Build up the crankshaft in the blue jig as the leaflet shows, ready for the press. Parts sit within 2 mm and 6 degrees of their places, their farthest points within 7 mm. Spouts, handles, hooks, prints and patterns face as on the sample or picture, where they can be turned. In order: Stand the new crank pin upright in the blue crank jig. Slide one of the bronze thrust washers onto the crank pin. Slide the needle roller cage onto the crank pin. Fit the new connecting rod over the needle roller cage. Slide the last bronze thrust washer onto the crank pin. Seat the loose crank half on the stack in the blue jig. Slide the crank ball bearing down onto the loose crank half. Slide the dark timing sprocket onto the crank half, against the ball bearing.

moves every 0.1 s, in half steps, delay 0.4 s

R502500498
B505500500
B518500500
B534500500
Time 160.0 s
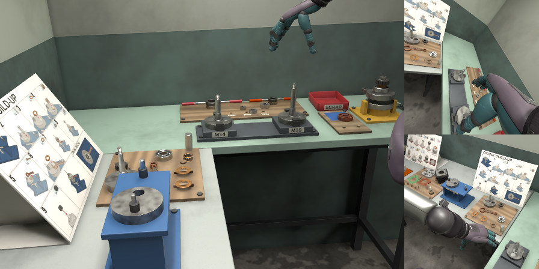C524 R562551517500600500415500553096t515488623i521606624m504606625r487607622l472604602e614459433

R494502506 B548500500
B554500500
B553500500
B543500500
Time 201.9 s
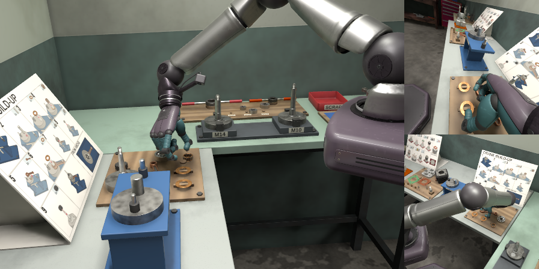C524 R483613471533593484456500410030t516516607i516578608m506543574r490541566l479539560e545512502

hold
hold
hold
hold
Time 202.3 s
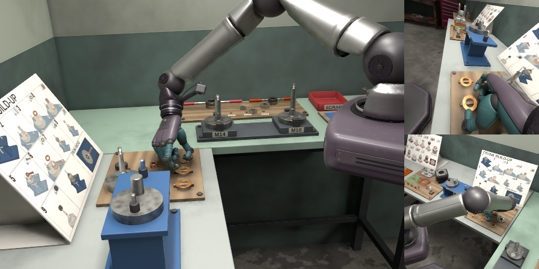C524 R483618472533593483456500410030t516516607i516578608m506543574r490541566l479539560e544516503

R500498498
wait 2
R502504500
R502512500
R502520500
R502524500
R502522500
R502516500
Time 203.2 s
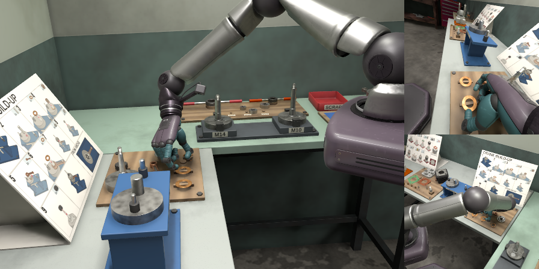C524 R483618472533593484456500410030t516516607i516578608m506543574r490541566l479539560e544516503

hold
Rt500503499i500495500
R502502498t500504499
Rt500506499i500495499
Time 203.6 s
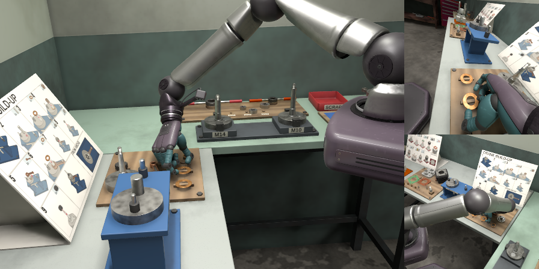C524 R483622472533593483456500410030t516516607i516578608m506543574r490541566l479539560e543519503

Ri501495500
Ri500495500
Rt500498500i500499500
R502500500t500501500i500498499m500500498r500500499l500500499
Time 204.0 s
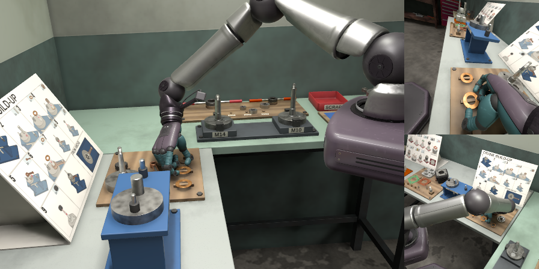C524 R483623472533593484456500410026t516518607i516575608m506543574r490541566l479539560e542519503

Rt500502499i501497498m500500497r500500497l501500497
Rm500500497
Rt500503499i501496499m500500497r500500497
R502500500m500500497r500500497l500500498
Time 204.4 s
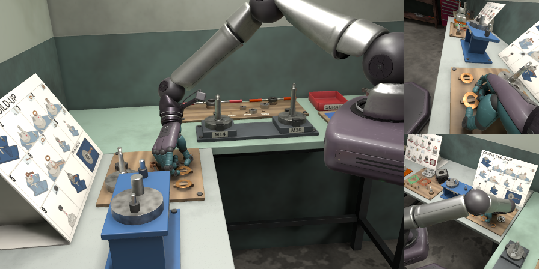C524 R483623472533593484456500410023t516520606i517572608m506543574r490541566l479539560e542519503

Rm500500497l500500498
Rt500503499i500495499m500500497r500500497l500500498
hold
Rm500500497r500501498l500501498
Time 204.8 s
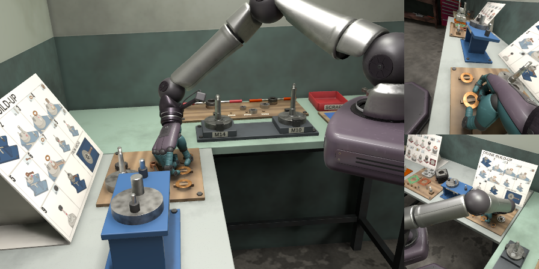C524 R483623472533593484456500410022t517521606i517572607m506543570r490540563l479539557e542520503

Rm500501498
Rm500501498r499501498
R504494500r499501499l500501499
R504482500
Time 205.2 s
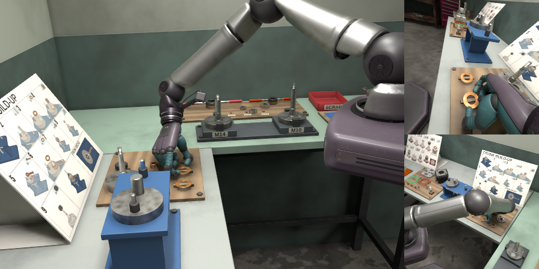C524 R483623472533593483456500410022t517521606i517572608m506544567r490540560l479539554e542520503

R502458496
R501428490500502498500
R495404476502502498500e512428473
R491392455504504496500
R486392433506504496500
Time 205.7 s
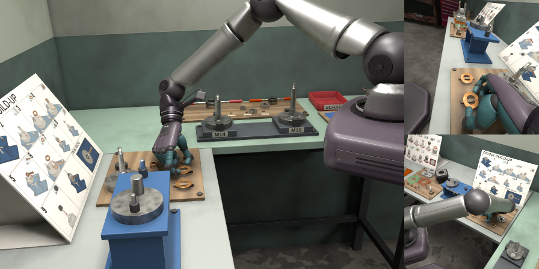C524 R483622472533593484456500410023t517521607i517572608m506545565r490542558l478541553e543519503

R483400415506504496500
R480412403506504496500
R478422393506504496500
R477432386506504496500
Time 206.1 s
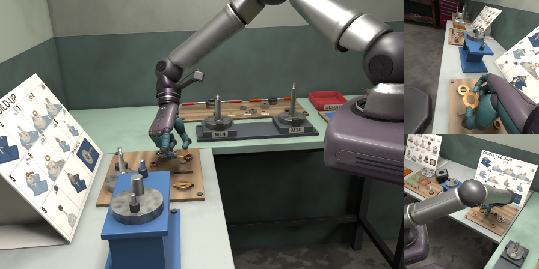C524 R482606467534593484454502411023t517521607i517572608m506545565r490542558l478541552e545508500

R475440382506504496500
R473448378504504496500
R473454376504504496500
R473460374504504496500
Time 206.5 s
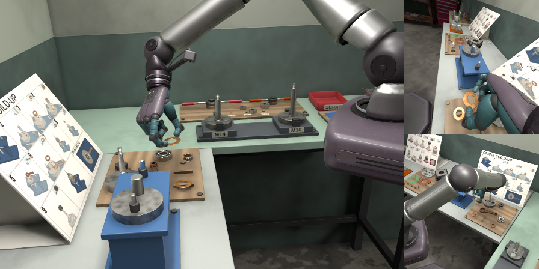C524 R479593453536593487453506412023t517521607i517572608m506545565r490542558l478541552e544496490

R473468372506504496500
R473476374506504496500
R475488378506504496500
R478500395
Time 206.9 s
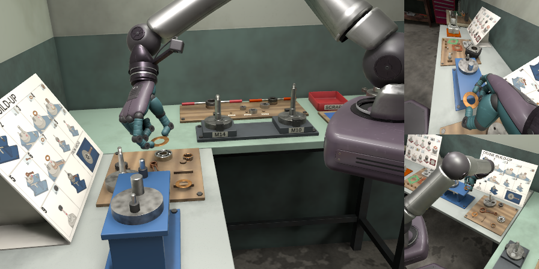C524 R474583429538592490451511414023t517521607i517572608m506545565r490542558l478541552e541490479

R485516415502502498500
R489524443
R496526470
R501520488
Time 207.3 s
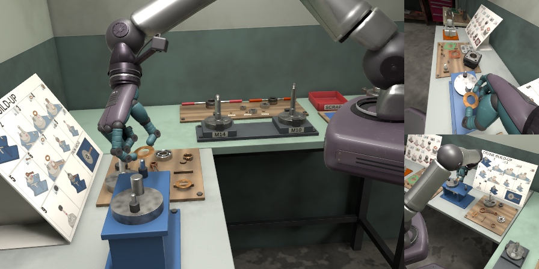C524 R469579408540591493449516415023t517521607i517572608m506545565r490542558l478541552e535489466

hold
hold
hold
R502498502502500500500
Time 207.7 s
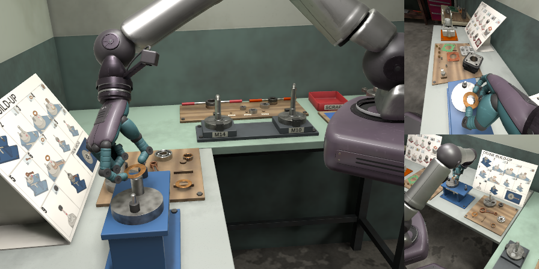C524 R467583398541591493449517416023t517521607i517572608m506545565r490542558l478541552e530492460

hold
hold
Rt499503499r500501499
hold
hold
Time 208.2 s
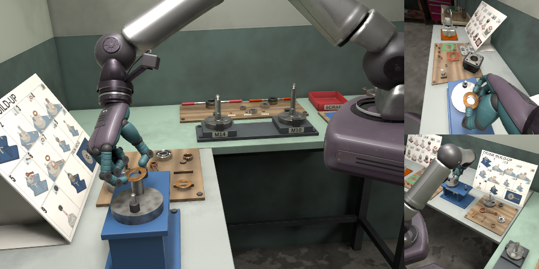C524 R467584398541591493449517416023t517521607i517572608m506545565r490542558l478541552e529492460

hold
hold
R504498500502500502500
R504500500504500508500
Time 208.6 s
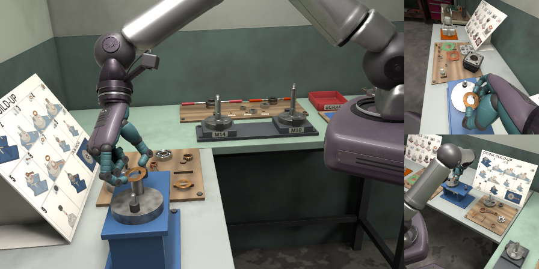C524 R467584398541591494449517416023t517521607i517572608m506545565r490542557l478541552e529492459

R504502500506498508500
R504506500
R504506502
R506504504500500502500
R506500506
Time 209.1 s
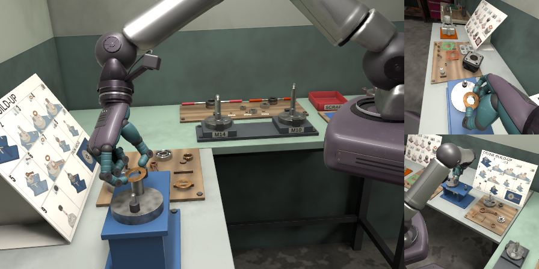C524 R467584398539592495448517416023t516521607i517572608m506545565r490543557l478541552e530492459

R508498506
R506498506496500504500
R506500506485500509500
R506502506477500515500
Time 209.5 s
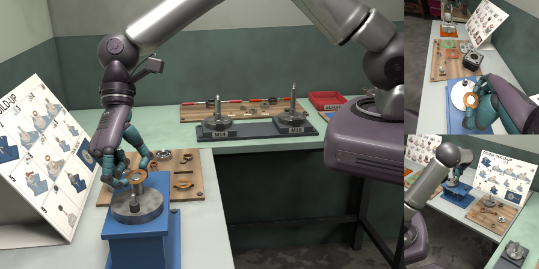C524 R467585398537593496449517416023t516521607i517572608m506545565r490543557l478541552e530491459

R506504506471500518500
R504504506475500515500
R504504504
R502508500494500504500i501494498
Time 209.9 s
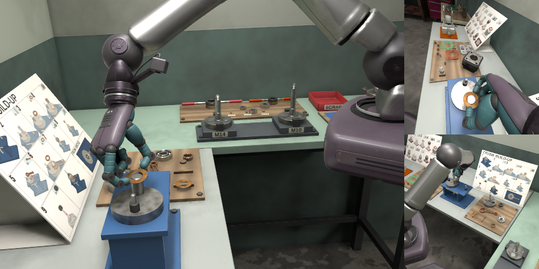C524 R468585399535593494448514415022t516521606i517572608m506545565r490543557l478541552e531491461

R502510500
R502512500
R502512500
R502514500
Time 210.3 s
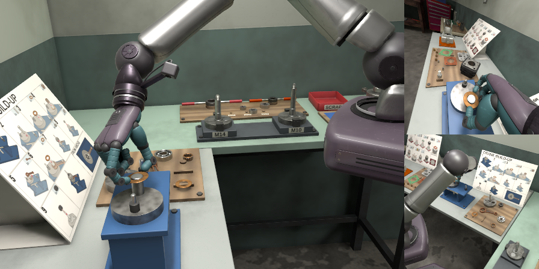C524 R468586399527594480448497415022t516521606i516573608m506545565r490543557l478541552e532494471

R502514500
R502514500
R502512500
R502512500
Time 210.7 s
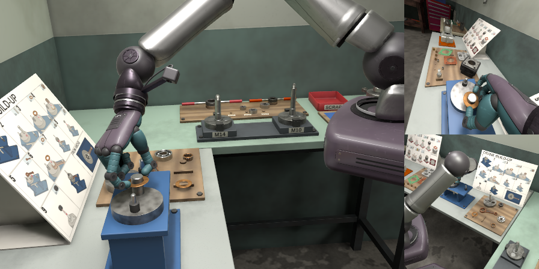C524 R468589399527594480448497415022t516521606i517572608m506545565r490543557l478541552e531495471

R502512500
R502510500
R502506500
hold
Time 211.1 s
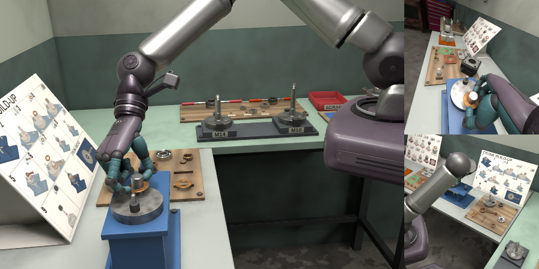C524 R468591399527594480448497415022t516521606i517572608m506545565r490543557l478541552e530497471

hold
hold
Rt500502499i501497499
R502496502t500501500i500500501
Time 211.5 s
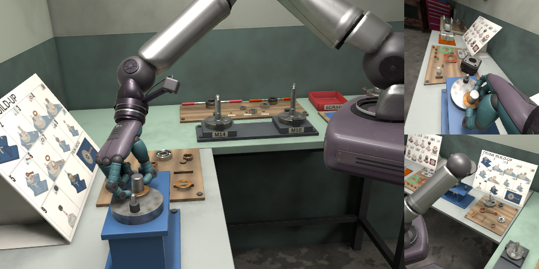C524 R468593399527594480448497415022t516521607i517572608m506545565r490543557l478541552e529498472

R502494502t500498500i500502500
R504490502t499495500i499505499
R504478500t499494500i499506499m500499502r500500502l500500502
R504462500m500499505r500498504l500500503
R504450500m500499507r500499504
R502446500m500500506r500501504l500500503
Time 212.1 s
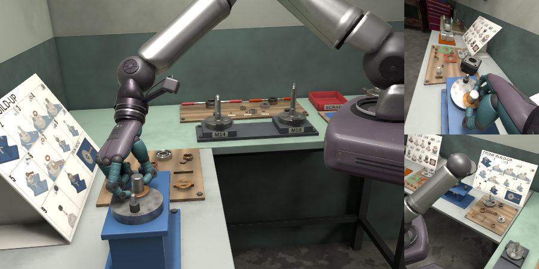C524 R467593399527594480448497415023t516521607i517572609m506545565r490543557l478541552e529498472

R502444500m500500504r500501503l501498503
R502448500m500500503r500500502l501498503
R504462500r500500502l501499503
R504480500r500499501
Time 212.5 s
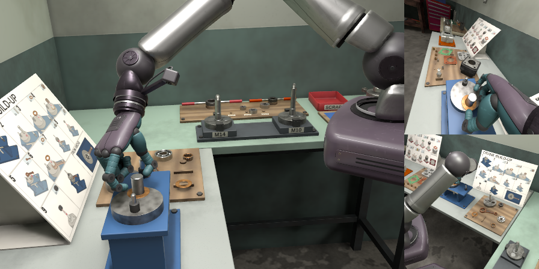C524 R468588399527594480448497415030t516516607i516578608m506543569r490541561l478541555e531495471

Rr500499501
Rr500499501
hold
hold
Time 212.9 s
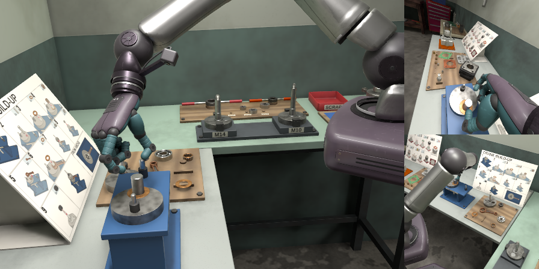C524 R468580399527594480448497415030t515515607i516578608m506543574r490542564l479539559e535491470

Rt501498504i500503506m500500504
Rt504492512i502512514m499505522
Rt500483516i504521516m498528544
Rt497477512i505521510m499552544r500499501
Rt499482505i505510504m499552527
Rt499489500i505504500m502538507
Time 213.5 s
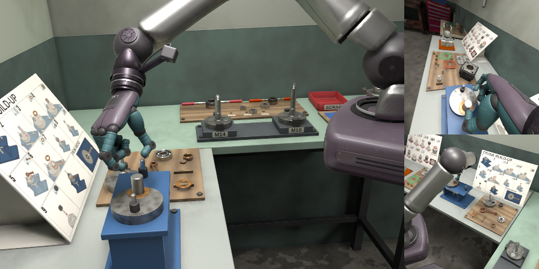C524 R468579399527594480448497415031t515515607i516578608m506543574r490541565l479539560e535491470

Ri503502499m502518500
hold
R504496500t499506501i500496500m501493500
R504486504t500513501i500490500m500488500
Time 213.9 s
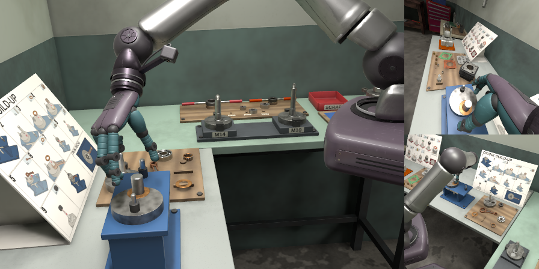C524 R468579399527594480448497415089t515492624i521604625m504588625r490540566l479539560e535491470

R505476510500502502500t500515501m500488500
R510470535502504504500t500512500m500488500
R516472563504506506500t500512500i501493499m500488500
R522486595506506506500t500513500i500490500m500488500
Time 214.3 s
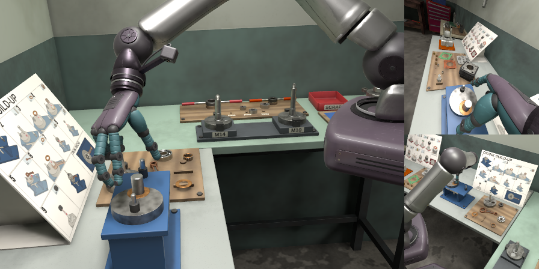C524 R468579399527594480448497415096t515489623i523600626m506604625r490540566l479539560e535491470

R527502614508508508500t500513500i500489500m500488500
R531518624508508508500t500511500i500489500m500488500
R531526626510510509500t500508500i500488500m500495500
R531534626510510509500t500502500i500495500m500495500
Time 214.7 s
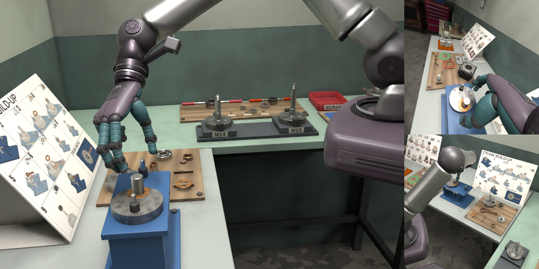C524 R468575403525595480446496416068t515506624i524590626m506587625r490540566l479539560e539487472

R531540624510510509500t500502500i500495500
R531544622509510511500t500502499m500497499r500500499l500500499e542504542
R529546620509510511500t500502500m500499500r500501500l500499500
R529548620510510509500t500503499i500497499m500498499r500500499l500500499
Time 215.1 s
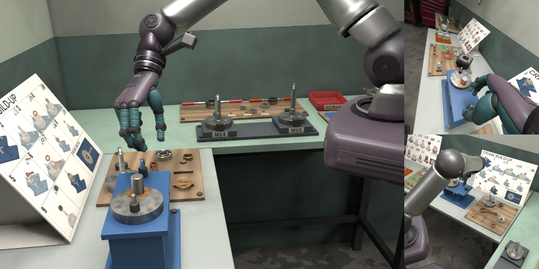C524 R472577424519597483442497418039t515520624i524576626m506574625r490540566l479539560e549484480

R529552620510510509500t500500501i500500499m500500501r500500501l500500501
R529554618510510509500t500499500
R527558616510510509500i500501500
R527560614510510509500
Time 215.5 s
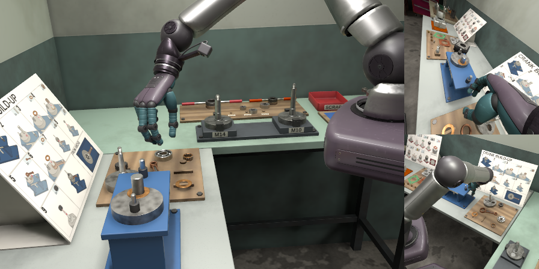C524 R477584445512598487438498422033t515523624i524571626m506571625r490540566l479539559e556485488

R528564612512510509500r500500499l500500499
R526566606512510509500
R522566595510508507500
R518562575508506504500
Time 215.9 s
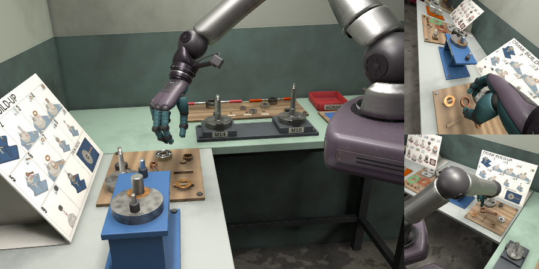C524 R481594466507599492433498426033t515523624i524571625m506571626r490540567l478539560e562489497

R515556555506504504500
R508544531
R505530514
R502516504
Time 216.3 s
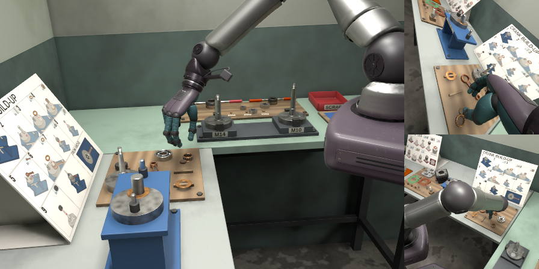C524 R484604482502600497429499429033t515522624i524570625m506571626r490540566l478539559e567496505

hold
hold
hold
hold
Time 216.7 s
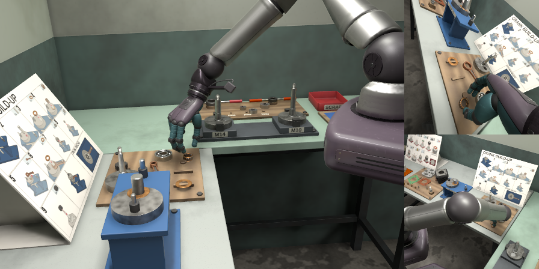C524 R486614492500600500428499431033t515522624i524570625m506571626r490540566l478539559e568502510

hold
R500500498
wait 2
R502504498
R502512498
R502520498
R500524498
R500522498
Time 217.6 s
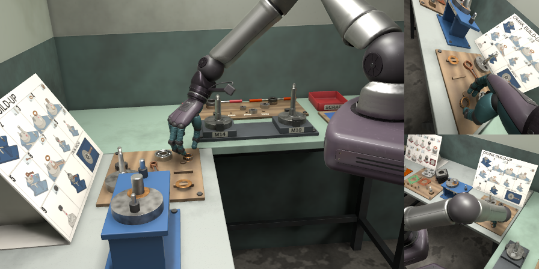C524 R485615492500600500428500431033t515522624i524570625m506571626r490540566l478539559e567503510

R500516498t500504500i500497500m500494499
R502508500
R502508500i500497501m500494500
Rt500499500m500495500
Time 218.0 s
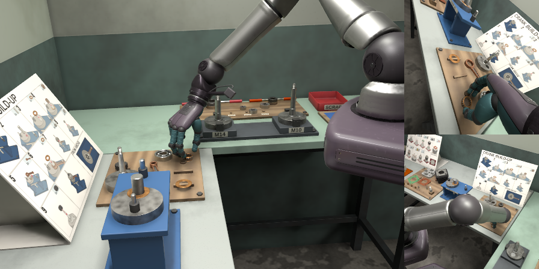C524 R486618492500600500428500431033t515522624i524570625m506571626r490540566l478539559e567505511

Ri500496500m500501500
R504508502i500495500
Ri500495500m500502500
hold
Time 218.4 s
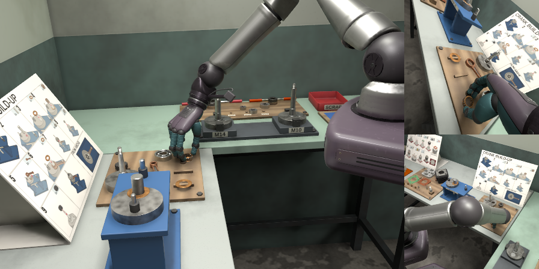C524 R485619492499600499428499431028t515525624i524569625m506566625r490540566l478539559e566506511

Ri499493500
hold
Ri499492499
Ri499490499
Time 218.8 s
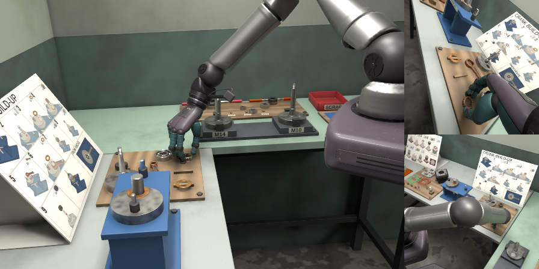C524 R485619491499600499428499431029t515523624i524567626m506566625r490540566l478539559e566507512

hold
Ri499489499
Ri499488498
Ri499487498
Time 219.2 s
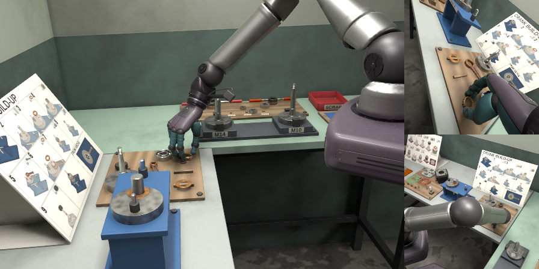C524 R485619491499600499428498431029t515523624i524566627m506567626r490540566l478539559e566507512

Rt500504499i499491497m500498499
Rt501509499i498491497m500496499r500500498l501500499
Rt501514497i498490496m500494498r500500497l501500497
R508500502r500500497
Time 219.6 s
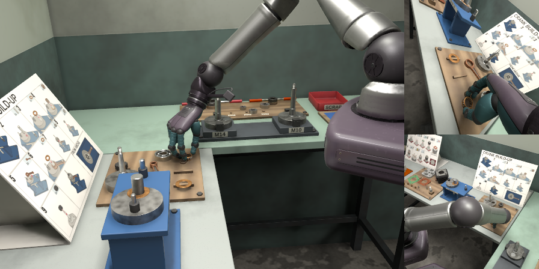C524 R485619491499600499428498431027t515523624i525562628m506567626r490540566l478539559e566506512

R508486500t501509498i498488496r500500497l501500497
R505460490t502506499i497490497m500498500r500500497
R499432476t501505500l500501498
R491416445t502506499m500499500r500501498l500501498
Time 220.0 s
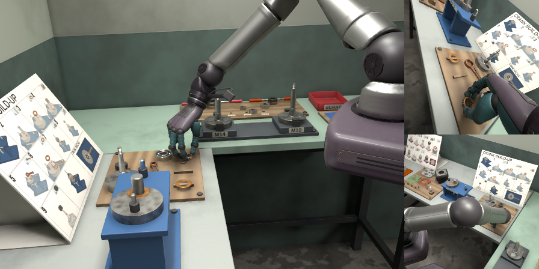C524 R485619491499600499428498431023t515524624i525561627m506564625r490540565l479539559e566506512

R487414419500498500500t500503500i500497500r500501498
R480420397500496500500t500503500i500497500m500497500l500501498
R482436403500496502500t499501501i501500501m500497501r500500507l500499506e483444445
R488460433t499501501m500497501e486466463
